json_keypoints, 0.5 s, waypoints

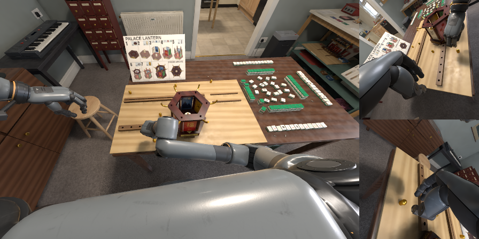R 391 83 95, 18 -10 -98, 50 86 1, 21, tips 17 28 123, 25 66 124, 6 66 124, -13 40 67. L 451 346 265, 1 0 -100, -57 82 -1, 17, tips 16 -30 124, 25 -63 125, 6 -64 124, -13 -40 66. Base. Head -8 58. Camera 119 -10 647, 53 -8 -84, -14 -99 0
{"right": {"points": [369.0, 94.9, 212.7, 380.6, 65.1, 95.3, 401.3, 100.6, 95.5], "thumb": [16.8, 28.1, 123.2], "index": [25.2, 65.7, 124.4], "middle": [5.6, 65.6, 124.4], "ring": [-13.1, 40.2, 67.0]}, "left": {"points": [449.3, 346.6, 385.0, 440.2, 361.5, 264.8, 461.1, 331.0, 265.2], "thumb": [16.3, -30.0, 123.8], "index": [25.0, -63.1, 124.7], "middle": [5.6, -63.8, 124.3], "ring": [-13.1, -40.5, 66.5]}, "base": [0.0, 0.0, 0.000], "head": [-0.145, 1.006]}

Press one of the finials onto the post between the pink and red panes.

{"right": {"points": [366.7, 101.3, 196.8, 378.9, 71.6, 79.4, 399.5, 107.4, 79.7], "thumb": [16.8, 27.9, 123.2], "index": [25.1, 65.9, 124.5], "middle": [5.6, 66.0, 124.4], "ring": [-13.1, 39.8, 66.9]}, "left": {"points": [449.2, 346.5, 385.0, 440.3, 361.1, 264.9, 460.9, 331.1, 265.2], "thumb": [16.4, -30.7, 123.4], "index": [24.7, -63.1, 124.8], "ring": [-13.3, -40.2, 65.9]}}
